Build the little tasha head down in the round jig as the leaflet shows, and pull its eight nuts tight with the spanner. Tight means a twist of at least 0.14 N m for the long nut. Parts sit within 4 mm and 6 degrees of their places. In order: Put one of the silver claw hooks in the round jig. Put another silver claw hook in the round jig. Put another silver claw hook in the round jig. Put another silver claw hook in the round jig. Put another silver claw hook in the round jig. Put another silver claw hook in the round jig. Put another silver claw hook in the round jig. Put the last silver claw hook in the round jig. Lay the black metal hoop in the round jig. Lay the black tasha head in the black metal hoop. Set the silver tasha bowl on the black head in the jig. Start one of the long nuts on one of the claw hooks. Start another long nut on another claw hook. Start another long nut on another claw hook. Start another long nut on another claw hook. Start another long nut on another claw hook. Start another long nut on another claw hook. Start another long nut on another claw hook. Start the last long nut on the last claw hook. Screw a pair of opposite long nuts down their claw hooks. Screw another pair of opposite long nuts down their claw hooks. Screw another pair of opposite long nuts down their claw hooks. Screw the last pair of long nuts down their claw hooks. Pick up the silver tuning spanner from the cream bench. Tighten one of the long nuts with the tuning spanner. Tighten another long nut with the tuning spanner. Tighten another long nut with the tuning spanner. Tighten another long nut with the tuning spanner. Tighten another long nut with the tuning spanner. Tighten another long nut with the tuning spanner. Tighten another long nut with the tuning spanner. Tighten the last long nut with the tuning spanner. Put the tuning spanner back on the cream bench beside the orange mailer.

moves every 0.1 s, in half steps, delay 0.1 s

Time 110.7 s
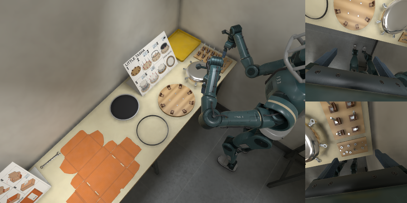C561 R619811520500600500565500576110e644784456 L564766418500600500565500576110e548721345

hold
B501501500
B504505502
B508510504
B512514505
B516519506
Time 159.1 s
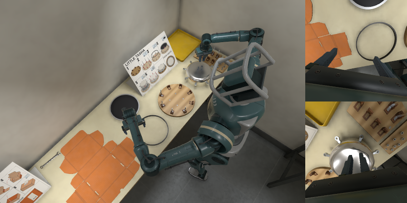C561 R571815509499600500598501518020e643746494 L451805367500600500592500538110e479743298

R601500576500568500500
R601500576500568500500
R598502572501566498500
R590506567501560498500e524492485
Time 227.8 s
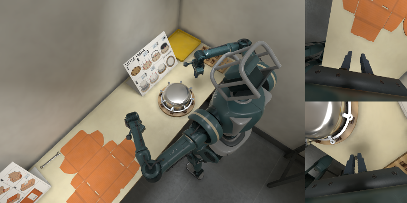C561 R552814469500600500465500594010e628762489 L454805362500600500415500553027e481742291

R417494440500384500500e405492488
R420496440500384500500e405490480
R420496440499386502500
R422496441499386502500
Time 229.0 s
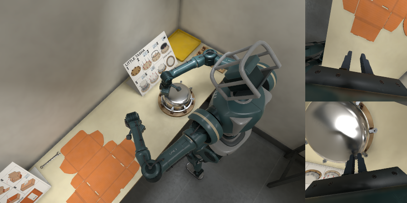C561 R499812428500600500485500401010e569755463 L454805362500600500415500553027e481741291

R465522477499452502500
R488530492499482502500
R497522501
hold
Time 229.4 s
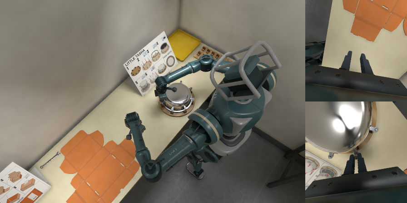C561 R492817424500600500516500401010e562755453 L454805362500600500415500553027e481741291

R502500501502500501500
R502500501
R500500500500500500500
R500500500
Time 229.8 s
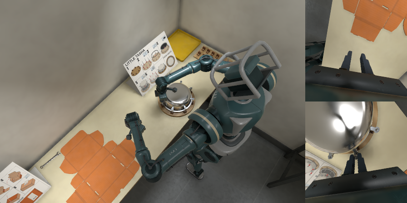C561 R492818424499600500516501401010e562756453 L454805362500600500415500553027e481741291

hold
R500508500
R500514500
R499516497498500499500
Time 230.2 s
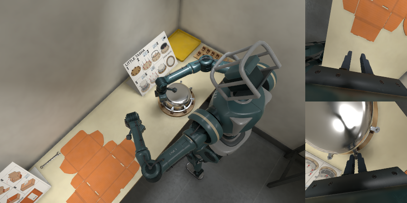C561 R492819424499600500516500401010e562756453 L454805362500600500415500553027e481741291

R499514497498508499500
R500508500500548500500
R500504500500592500500
R500504500500612500500e500504500
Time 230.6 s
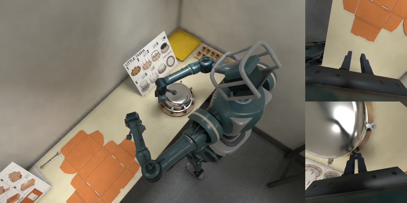C561 R492820423499600500491500400010e562758452 L454805362500600500415500553027e481741291

R500504500500618500500
R500504500500618500500
R500504500500618500500
R500504500500618500500
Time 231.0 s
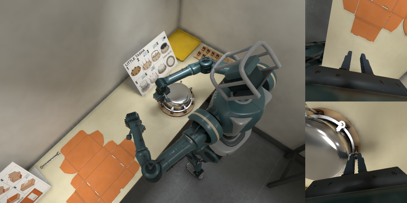C561 R492820424499600500417499444010e562759452 L454805362500600500415500553027e481742291

R501504498500618500500e499506497
R500504500500616500500
R500504500500616500500
R500504500498618499500
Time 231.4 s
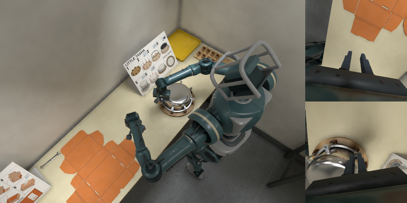C561 R492820423499600500404499529010e563761451 L454805362500600500415500553027e481741291

R500504500498618499500
R500504500500616500500e499508497
R501504498500618500500
R500504500500616500500
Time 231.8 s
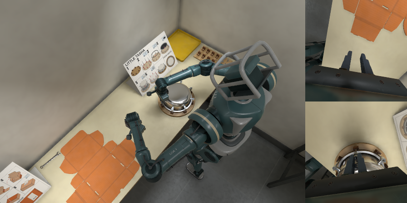C561 R492821423499600500462500593010e563764450 L454805362500600500415500553027e481741291

R498504499500618500500
R498502499500618500500
R500502500500618500500e502510497
R500502500500618500500
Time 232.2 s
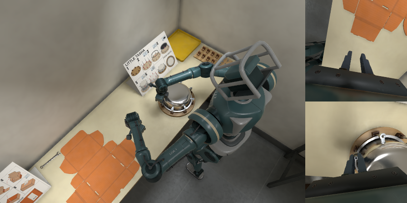C561 R492821423500600500548500587010e563767449 L454805362500600500415500553027e481741291

R500502500500616500500
R500502500500616500500
R500502500500616500500
R500502500500616500500e504514493
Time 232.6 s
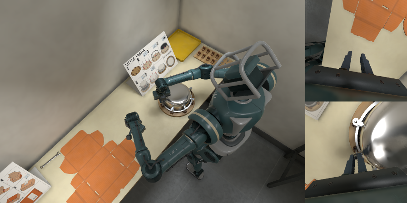C561 R492821423500600500599500517010e564770447 L454805362500600500415500553027e481741291

R500502500500616500500
R500502500502618501500
R500502500502608501500
R500500500500568500500e501506496
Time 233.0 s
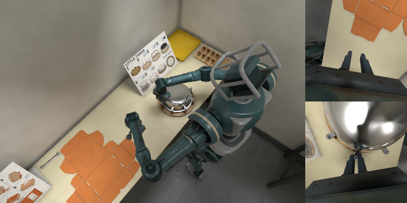C561 R492821423500600500576500435010e564773445 L454805362500600500415500553027e481741291

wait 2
R500500500500500500500
hold
R500502500500500500510
R500502500500500500508
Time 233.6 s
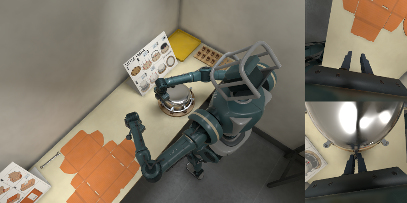C561 R492821423500600500562500421010e564774444 L454805362500600500415500553027e481742291

hold
R500500500
hold
hold
R500476500
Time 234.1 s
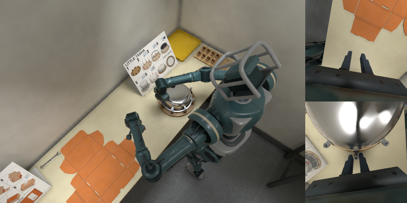C561 R492821423500600500562500421018e565774444 L454805362500600500415500553027e481742291

R505456503
R527462520500498500500
R553478543
R577492561500496500500
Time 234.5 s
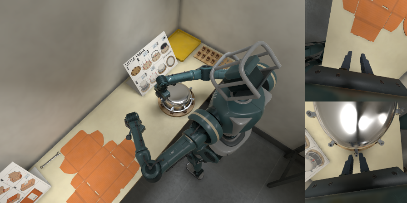C561 R495814425500600500562500422018e566773448 L454805362500600500415500553027e481742291

R594498572e581530580
R601502576500496500500
R602502575499494497500
R601500576499494497500e598506565
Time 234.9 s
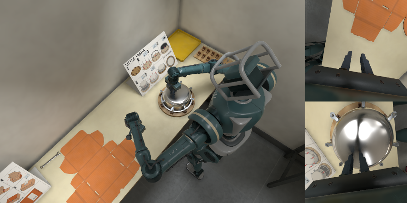C561 R514813440499600500564501423018e583780464 L454805362500600500415500553027e481742291

R601500576e605486570
R602502577501496498500e611482561
R602502575499494497500e612472552
R600502573498494499500e616468543
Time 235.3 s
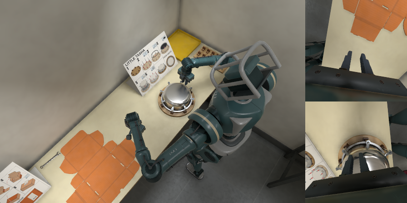C561 R536813458499600501567501426018e606779479 L454805362500600500415500553027e481741291

R601502576e618474528
R599508575500496500500e614478513
R599512575499494497500
R597514574
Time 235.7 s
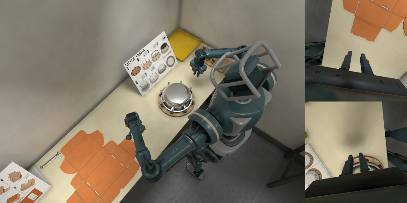C561 R558814474499600500569501428018e632773485 L454805362500600500415500553027e481742291

R597518574500496500500
R599518575500494500500
R599516575
R599518575500496500500
